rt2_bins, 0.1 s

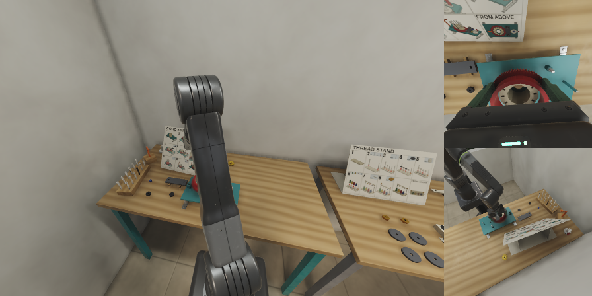R 513 149 963, 0 0 -100, -10 -99 0, 103. Base. Camera -80 10 1562, 82 8 -57, 10 -100 0

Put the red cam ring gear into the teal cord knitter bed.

0 128 128 123 128 128 128 35 128 128 128
